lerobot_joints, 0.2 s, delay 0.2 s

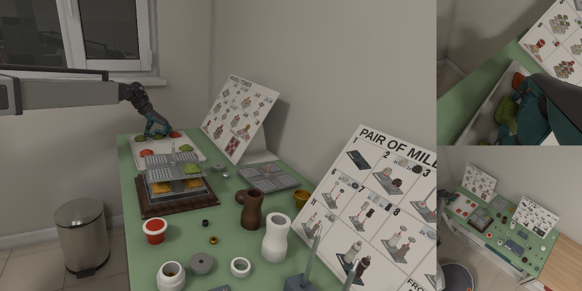R joints -57 82 297 -22 -59 44, 544 691 4, -9 -6 -99, 93 36 -11, 25, tips 16 17 106, 16 79 105, 7 37 87, -9 32 78, -18 32 70. Torso joints 688. Base. Camera 744 -415 452, 6 92 -40, 100 -4 4
{"j1.pos": -57.4, "j2.pos": 81.7, "j3.pos": 297.4, "j4.pos": -22.0, "j5.pos": -58.6, "j6.pos": 43.6, "grip.pos": 27, "thumb_x.pos": 15.9, "thumb_y.pos": 17.4, "thumb_z.pos": 106.4, "index_x.pos": 16.3, "index_y.pos": 79.2, "index_z.pos": 104.7, "middle_x.pos": 6.6, "middle_y.pos": 36.7, "middle_z.pos": 87.1, "ring_x.pos": -8.6, "ring_y.pos": 31.9, "ring_z.pos": 78.4, "little_x.pos": -18.1, "little_y.pos": 32.4, "little_z.pos": 70.3, "t1.pos": 688.5, "forward.pos": 0.0, "left.pos": 0.0, "turn_left.pos": 0.0}

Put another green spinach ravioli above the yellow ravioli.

{"j1.pos": -57.3, "j2.pos": 81.7, "j3.pos": 297.8, "j4.pos": -21.9, "j5.pos": -58.7, "j6.pos": 43.5, "grip.pos": 22, "thumb_x.pos": 16.9, "thumb_y.pos": 21.6, "thumb_z.pos": 104.3, "index_x.pos": 16.3, "index_y.pos": 76.2, "index_z.pos": 105.1, "middle_x.pos": 6.6, "middle_y.pos": 36.2, "middle_z.pos": 86.2, "ring_x.pos": -9.0, "ring_y.pos": 31.4, "ring_z.pos": 77.6, "little_x.pos": -17.8, "little_y.pos": 32.7, "little_z.pos": 71.0, "t1.pos": 688.4, "forward.pos": 0.0, "left.pos": 0.0, "turn_left.pos": 0.0}
